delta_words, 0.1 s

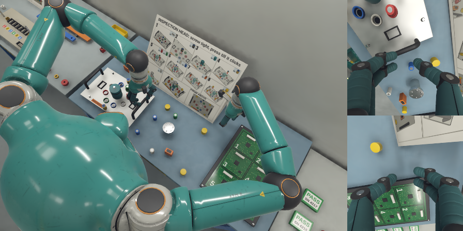R 238 798 363, 0 100 0, 71 0 71, 30, tips 0 -24 145, 12 23 147, -12 23 147. L -110 793 451, -3 100 -2, 87 4 49, 28, tips 0 23 145, 12 -22 147, -12 -22 147. Base. Camera 897, 2 90 43, 100 -2 0

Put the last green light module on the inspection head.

R right 0 close 1t500501500i500500500m500500500 L right 54 down 1 near 21 cw 19 tipright 1t500500500i500500500m500500500
